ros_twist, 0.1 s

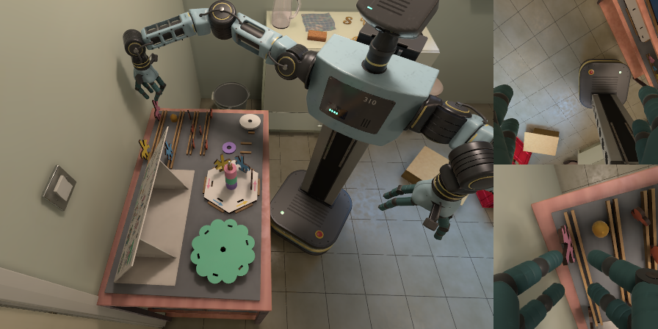R 307 -709 162, 1 0 -100, -29 96 0, 22, tips 18 -19 131, 19 19 131, -19 19 131, -19 -19 131. L 356 251 307, 0 0 -100, 0 -100 0, 112, tips 19 66 131, 19 -66 131, -19 -66 131, -19 66 131. Base. Camera 790 59 936, -45 -30 -84, -55 83 0

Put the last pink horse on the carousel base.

right_twist: {linear: {x: -0.003, y: -0.002, z: -0.003}, angular: {x: 0.00, y: 0.00, z: 0.00}}
right_gripper: {position: 0.022}
right_thumb: {thumb_x: 0.000, thumb_y: 0.000, thumb_z: 0.000}
right_index: {index_x: 0.000, index_y: 0.000, index_z: 0.000}
right_middle: {middle_x: 0.000, middle_y: 0.000, middle_z: 0.000}
right_ring: {ring_x: 0.000, ring_y: 0.000, ring_z: 0.000}
left_twist: {linear: {x: 0.000, y: 0.000, z: 0.000}, angular: {x: 0.00, y: 0.00, z: 0.00}}
left_gripper: {position: 0.112}
left_thumb: {thumb_x: 0.000, thumb_y: 0.000, thumb_z: 0.000}
left_index: {index_x: 0.000, index_y: 0.000, index_z: 0.000}
left_middle: {middle_x: 0.000, middle_y: 0.000, middle_z: 0.000}
left_ring: {ring_x: 0.000, ring_y: 0.000, ring_z: 0.000}
cmd_vel: {linear: {x: 0.000, y: 0.000}, angular: {z: 0.00}}
